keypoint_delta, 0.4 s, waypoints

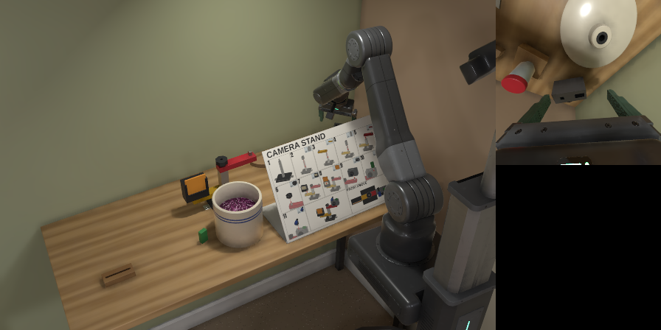R 287 1077 1712, 8 92 37, -93 -6 35, 110. Base. Camera 1191, -3 60 80, 100 5 0

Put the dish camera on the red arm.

R530521521515490508511506498 B500500500
